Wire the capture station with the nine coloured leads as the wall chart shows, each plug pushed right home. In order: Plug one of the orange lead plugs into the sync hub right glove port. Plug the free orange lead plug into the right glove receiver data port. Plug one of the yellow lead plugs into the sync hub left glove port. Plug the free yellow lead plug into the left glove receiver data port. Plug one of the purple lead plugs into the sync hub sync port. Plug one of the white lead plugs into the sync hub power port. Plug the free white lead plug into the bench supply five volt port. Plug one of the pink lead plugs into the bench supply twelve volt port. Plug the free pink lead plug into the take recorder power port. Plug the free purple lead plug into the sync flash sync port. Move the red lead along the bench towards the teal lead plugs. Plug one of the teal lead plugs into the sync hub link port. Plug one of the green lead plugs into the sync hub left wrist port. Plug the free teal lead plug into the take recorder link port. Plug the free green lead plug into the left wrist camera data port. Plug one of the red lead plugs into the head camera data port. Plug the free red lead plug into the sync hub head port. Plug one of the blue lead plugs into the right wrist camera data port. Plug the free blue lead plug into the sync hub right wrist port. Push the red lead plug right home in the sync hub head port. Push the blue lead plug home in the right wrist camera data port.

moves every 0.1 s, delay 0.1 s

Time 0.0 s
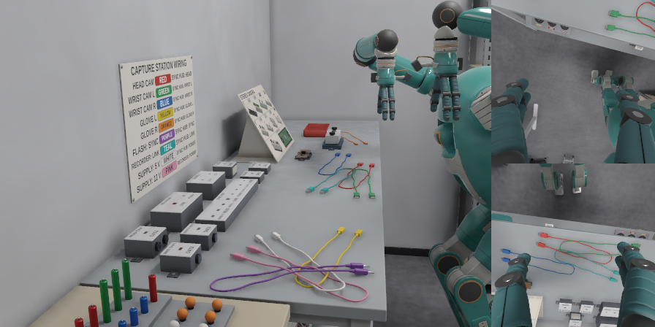C514 R609564677500600501493501400126t500425646i512574647m488574647e610518750 L620548577499600500506500600126t500575645i512426647m488426647e689511557

hold
R500497500 L500497500
R501491500e497503498 L501491500e501493499
R501483500500500501500e496501496 L501484500500500501500e501486497
R500477500e498493496 L501477500e501481496
R501472500500500501500e501488495 L501473500500500501500e499479496
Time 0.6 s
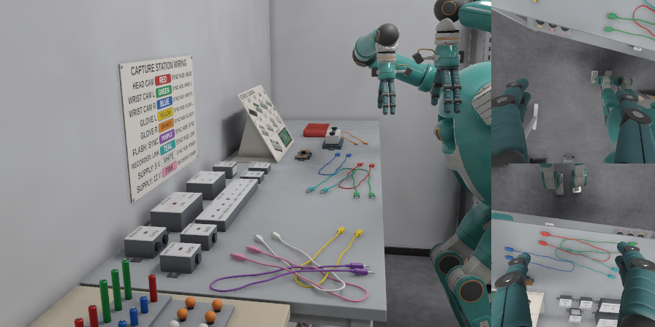C514 R609556677499600501493501400126t500425646i512574647m488574647e609517748 L621540577498600500506500600126t500575645i512426647m488426647e689506556

R501472500e503484496 L501472500e499479496
R501476500e505482497 L501476500e499479496
R500478500e506482498 L501478500500500500500e499480496
R500479500500500501500e507482498 L501479500e499481495
R501480499e508482498 L500479500500500501500e498482494
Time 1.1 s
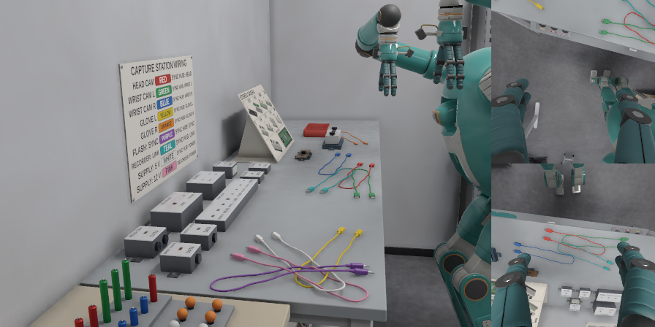C514 R610542677497600501493500400126t500425646i512574647m488574647e612507747 L621527577497600500506500600126t500575645i512426647m488426647e688495553

R501480499e510482498 L500480500e497484493
R500482500e511484498 L500482500e493487492
R498485501500500499500e512487498 L499484500500500499500e489492491
R498491501500500498500e513491498 L497490501500500498500e484500490
R497500500500500498500e508502497 L496499501e483507492
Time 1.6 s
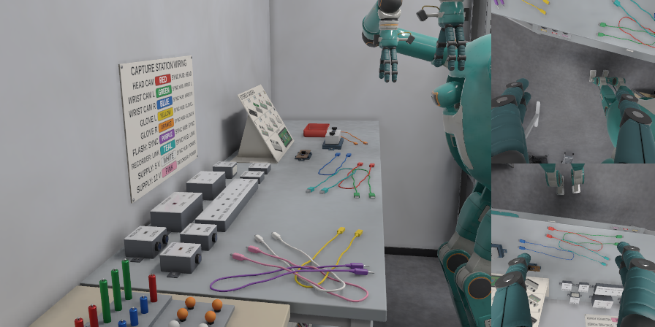C514 R610533677498600501493501400126t500425646i512574647m488574647e618499746 L621517577498600500506500600126t500575645i512426647m488426647e684489549

R497504500e501507498 L496503500500500499500e490507497
R499504500500500499500 Le495503500
hold
R501495500 L502496500
hold
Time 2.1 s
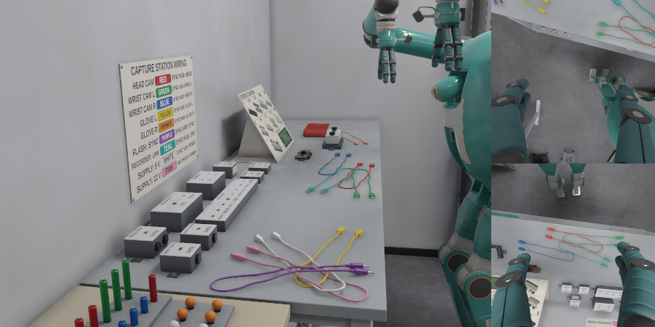C514 R609534677500600501493501400126t500425646i512574647m488574647e619501746 L620518577499600500506500600126t500575645i512426647m488426647e681491548

R500500500
R498501500499500500500
R497504501498499500500
R495506502496498501500
R493509502495498501500
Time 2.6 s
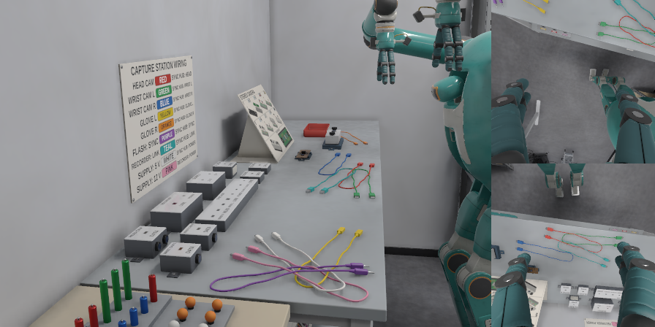C514 R607536677500600497495497400126t500425646i512574647m488574647e618503748 L620518577499600500506500600126t500575645i512426647m488426647e681491548

R490513503494498500500
R488516504492498501500
R487518505491497502500
R486520506491496502500
R485523507490496503500
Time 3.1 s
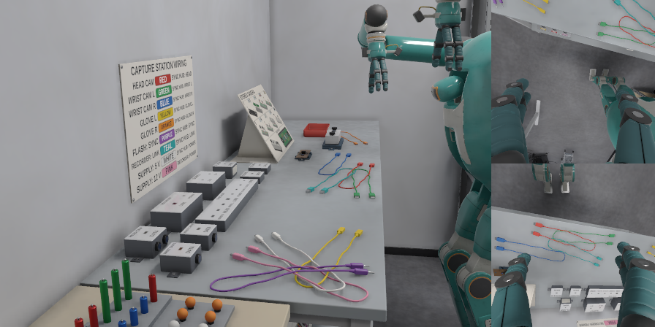C514 R600547679499598481501481402126t500425646i512574647m488574647e618513757 L620518577499600500506500600126t500575645i512426647m488426647e681491548

R483526509489496504500
R478527512488497507500e510526530
R469524514487500513500e513523533
R462519517488503518500e515519533
R458513520489503521500e517516532
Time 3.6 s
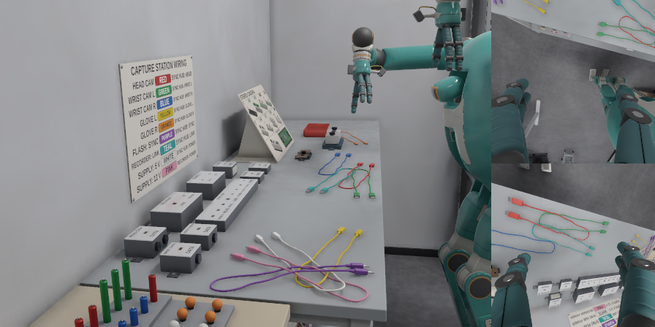C514 R585559684482590461508461408126t500425646i512574647m488574647e624527774 L620518577499600500506500600126t500575645i512426647m488426647e681491548

R457508523491503524500e519513532
R460505527493502526500e522512532
R465502530494500528500e525511532
R471498532496497529500e527509532
R480497532499495530500e529509531
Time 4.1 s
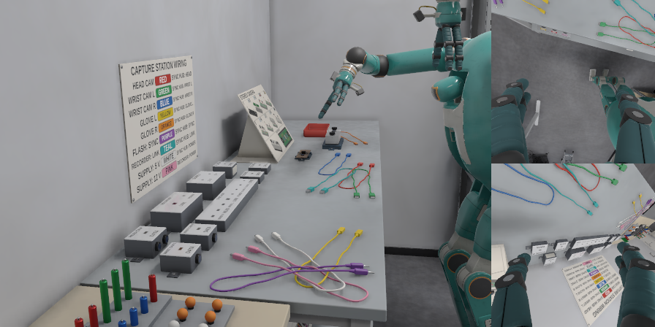C514 R562561700441561448532459415126t500425646i512574647m488574647e635533791 L620518577499600500506500600126t500575645i512426647m488426647e681491548

R488495531501493530500e531507529
R495490528502492529500e531503527
R496483525500493528500e528500522
R495475521496493525500e522497517
R495467520494492523500e518493514
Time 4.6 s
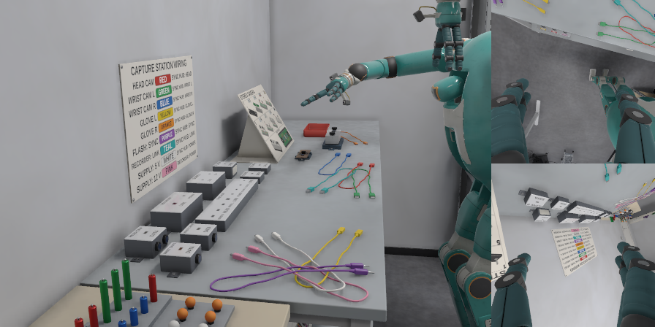C514 R558552713426527438558479421126t500425646i512574647m488574647e650534805 L620518577499600500506500600126t500575645i512426647m488426647e681491548

R499470518495491520500e516493512
R507473515497488518500
R515481514500485515500
R521490513503484512500e515492509
R525497512505483509500e515493508
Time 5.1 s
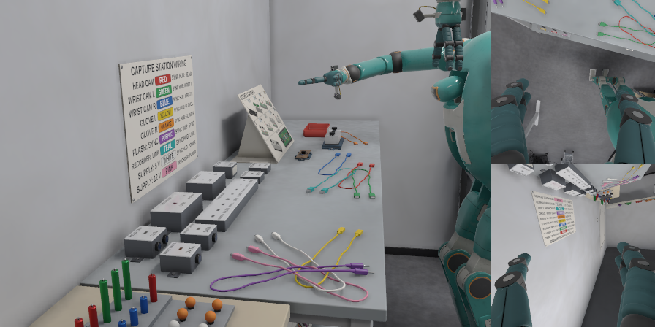C514 R563540721439503421579497439126t500425646i512574647m488574647e659529812 L620518577499600500506500600126t500575645i512426647m488426647e681491548

R528506513508482505500e514492508
R531513515510482502500e513491507
R532519517512482499500e513492506
R533521520513483497500e512491505
R533526523514485494500e512491505
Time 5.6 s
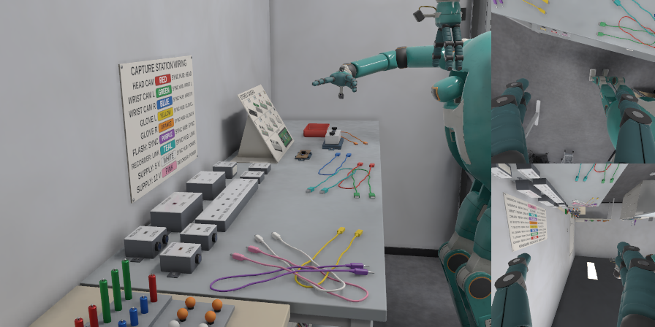C514 R581548731468519407595508469126t500425646i512574647m488574647e666524816 L620518577499600500506500600126t500575645i512426647m488426647e681491548

R533528526515486492500e511492504
R532526528515487491500e510492503
R530524530514489490500e509492503
R528523530514491489500e509493503
R523518530513494489500e507493502
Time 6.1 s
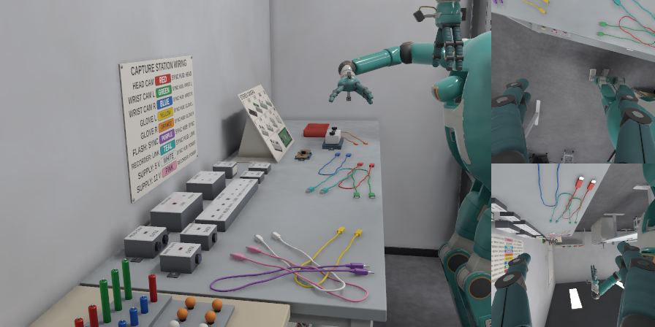C514 R598563748494548412600497492126t500425646i512574647m488574647e672520818 L620518577499600500506500600126t500575645i512426647m488426647e681491548

R517511529512496489500e505494501
R512508527511499489500e501496500
R507504524509501490500e500496500
R503500520508502491500e498496499
R501500515506503493500e497497499
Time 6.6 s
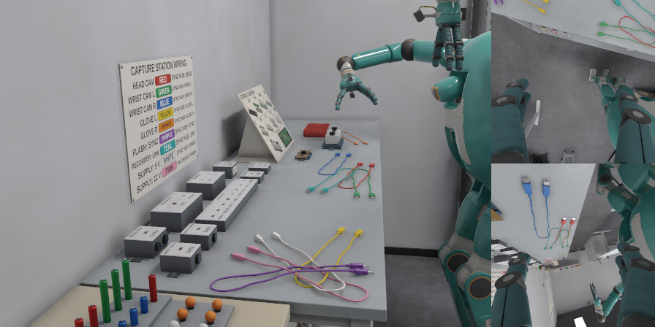C514 R604567763506565424597478489126t500425646i512574647m488574647e673518818 L620518577499600500506500600126t500575645i512426647m488426647e681491548

R500498511504503495500e500499500
R501501507503501496500
R500499503
hold
R500500500
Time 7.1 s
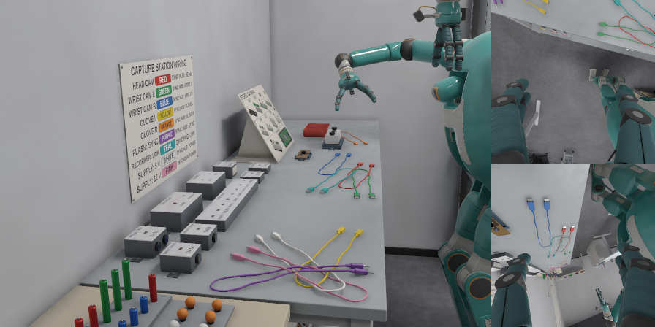C514 R604567766508567426596475487126t500425646i512574647m488574647e673517818 L620518577499600500506500600126t500575645i512426647m488426647e681491548

hold
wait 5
R500500500500501500500
hold
hold
hold
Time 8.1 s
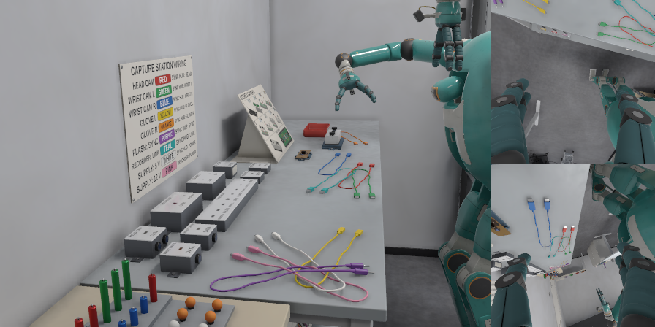C514 R604567766507567426596475486126t500425646i512574647m488574647e673517818 L620518577499600500506500600126t500575645i512426647m488426647e681491548

hold
R501502507502498501500t500508500i500492500m500492500 L498503502500497498500
R503505516505497502500t500512500i500488500m500488500 L496507505501493496500
R506509528509495503500t500511500i500489500m500489500 L492514510503488494500
R509512539512493505500t500508499i500490499m500490499 L490519514504483491500
R510514547514491506500t500507500i500489500m500489500 L487523517505480489500
